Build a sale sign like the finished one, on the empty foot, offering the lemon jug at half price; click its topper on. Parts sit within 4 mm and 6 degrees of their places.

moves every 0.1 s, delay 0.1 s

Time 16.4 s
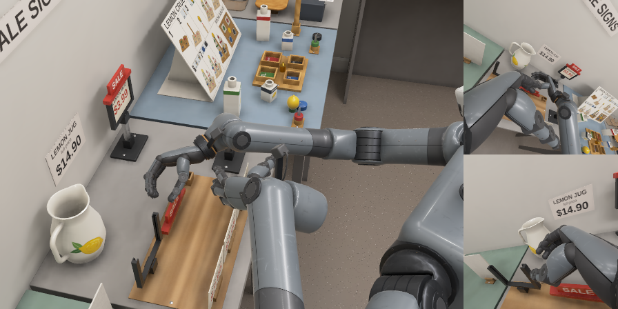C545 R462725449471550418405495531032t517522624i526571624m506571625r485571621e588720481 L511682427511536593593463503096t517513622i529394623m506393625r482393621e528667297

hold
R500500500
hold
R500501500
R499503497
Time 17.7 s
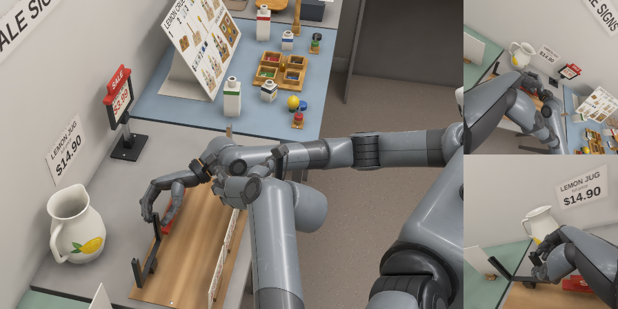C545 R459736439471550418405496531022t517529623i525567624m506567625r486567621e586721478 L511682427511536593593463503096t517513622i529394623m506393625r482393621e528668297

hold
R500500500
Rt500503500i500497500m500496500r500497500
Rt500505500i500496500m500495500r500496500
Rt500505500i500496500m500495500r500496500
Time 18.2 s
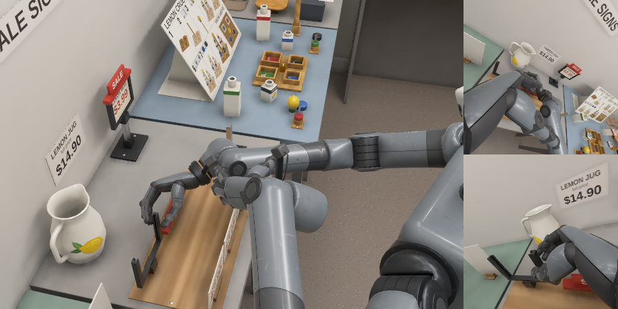C545 R459736439471550418405496531018t517529624i525564624m506564625r486565621e586721478 L511682427511536593593463503096t517513622i529394623m506393625r482393621e528668297

Rt500505500i500496500m500495500r500496500
Rt500505500i500496500m500495500r500496500
Rt500505500i500496500m500495500r500496500
Rt500500499i500496500m500500499r500496500
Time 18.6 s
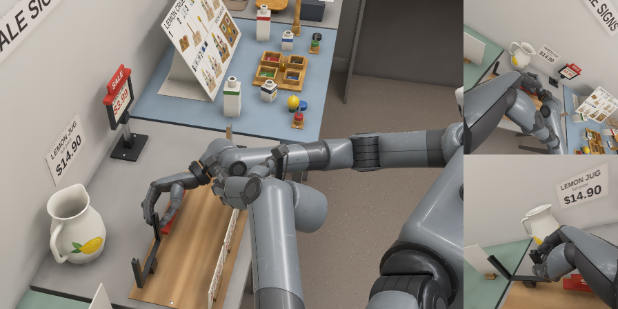C545 R459736439471550418405496531010t517533624i525560625m506559625r486560621e586721478 L511682427511536593593463503096t517513622i529394623m506393625r482393621e528668297

Rt500504499i500499500m500498499r501494500
Rt502519493i499492496m500494497
Rt504532486i499485493m500490496
Rt506537481i498480491m500488494
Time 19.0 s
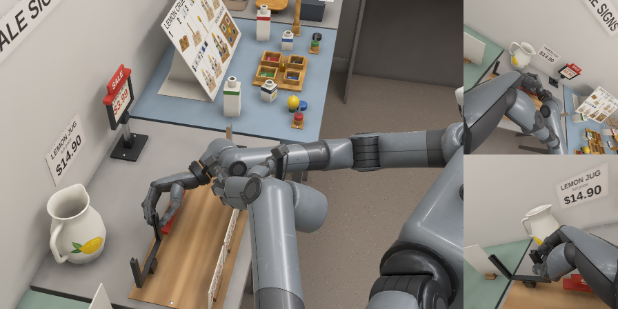C545 R459736439471550418405496531007t516535623i525559624m506559625r487554621e586721478 L511682427511536593593463503096t517513622i529394623m506393625r482393621e528668297

Rt506535482m500487494
hold
hold
Rt506533483
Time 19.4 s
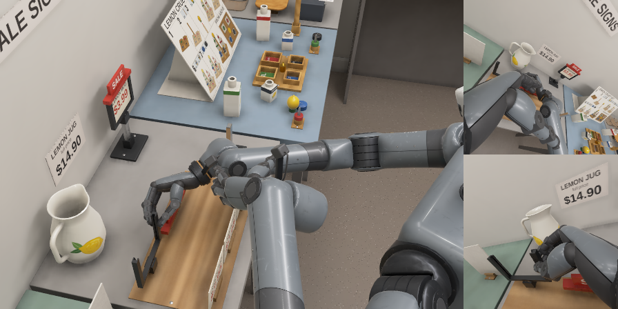C545 R459736439471550418405496531006t516537623i525559624m506560625r487554621e586721478 L511682427511536593593463503096t517513622i529394623m506393625r482393621e528668297

R500498500
R500492500
R501484500
R501474501e499489509
R501464502e497483512
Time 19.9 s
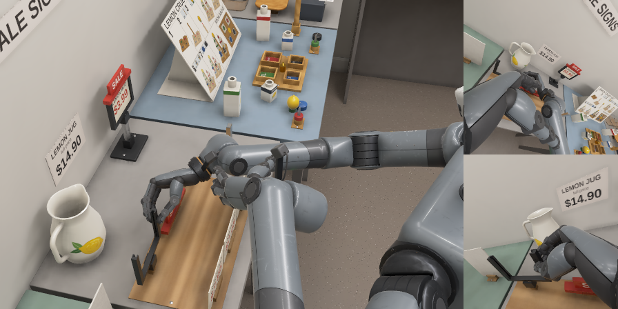C545 R459729439471550418405496531006t516537623i525559624m506560625r487554621e586719480 L511682427511536593593463503096t517513622i529394623m506393625r482393621e528668297

R502456505
R505454511
R511461523
R517471536
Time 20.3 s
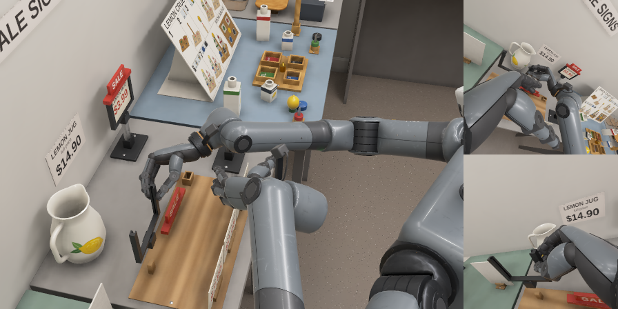C545 R462711444471550419405496531006t516537623i525559624m506560625r487554621e586712486 L511682427511536593593463503096t517513622i529394623m506393625r482393621e528668297

R521482543
R522491546
R522494547
R522494547
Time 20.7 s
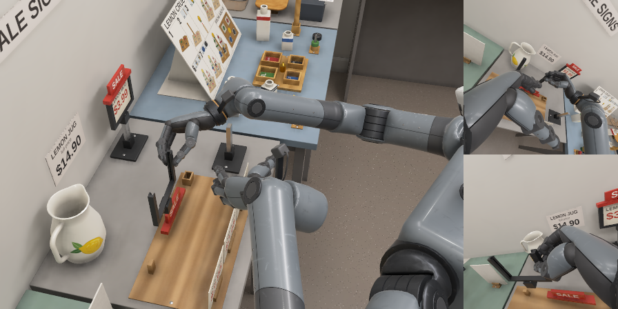C545 R471705464470550419405495532006t516537623i525559624m506560625r487554621e595711494 L511682427511536593593463503096t517513622i529394623m506393625r482393621e528668297

R523494547t507533483m500485493e520495517
R523494547
R522494547
R522495547
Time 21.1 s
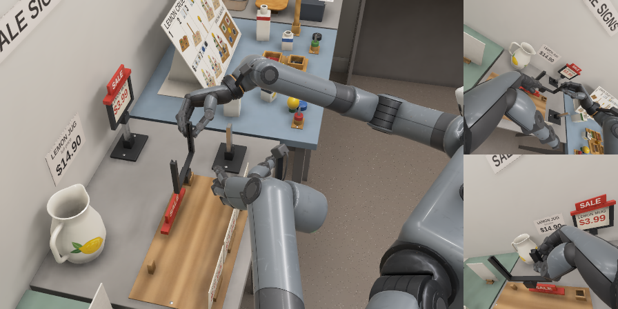C545 R482702485471550419405495532006t516537623i525559624m506559625r487554621e603709501 L511682427511536593593463503096t517513622i529394623m506393625r482393621e528668297

R522497546
R523498547
R523500547
R524502547
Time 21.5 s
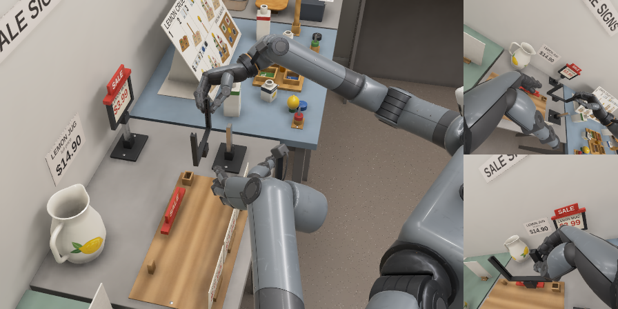C545 R493702508471550418405496531006t516537623i525559624m506559625r487554621e608707504 L511682427511536593593463503096t517513622i529394623m506393625r482393621e528668297

R523503547
R523504546
R521504542
R518504536
